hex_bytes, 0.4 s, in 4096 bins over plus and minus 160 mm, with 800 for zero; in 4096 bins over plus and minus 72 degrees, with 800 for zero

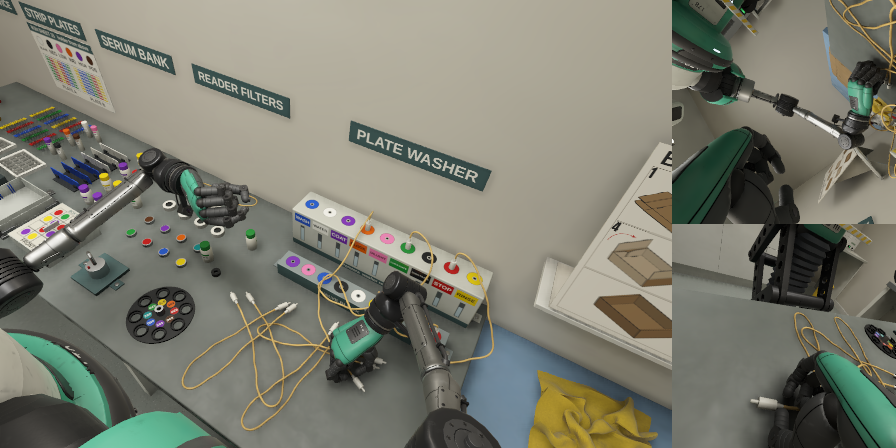R 79 753 322, 5 99 -16, -94 -1 -33, 5, tips 18 32 106, 18 62 108, 7 43 74, -10 40 66, -21 39 60. L -126 476 522, 99 -10 4, -4 0 100, 6, tips 17 -32 106, 18 -62 108, 6 -44 74, -10 -40 66, -21 -39 59. Base. Camera 754, 5 70 71, 100 -7 0

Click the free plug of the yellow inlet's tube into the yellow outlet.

7F7800829800800800F03800800800800800800800800800800800800800800800800800800800800800F05800800800800800800800800800800800800800800800800800800
